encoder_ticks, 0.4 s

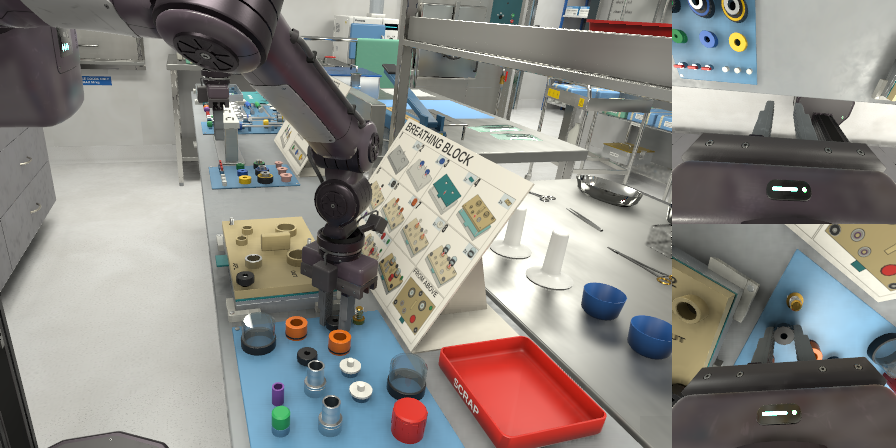R joints 90 35 -126 85 -54 3 -76, 499 -222 870, 0 0 -100, 60 -80 0, 26. L joints 119 85 -125 118 -83 -1 -58, 368 389 1021, 0 0 -100, 0 -100 0, 27. Torso joints 831. Base. Camera 297 -837 1321, 27 87 -40, 96 -28 6
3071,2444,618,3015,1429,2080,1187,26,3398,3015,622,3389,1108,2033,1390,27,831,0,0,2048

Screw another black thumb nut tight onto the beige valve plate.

3114,2468,632,3060,1390,2088,1198,0,3398,3017,622,3390,1108,2033,1389,27,831,0,0,2048
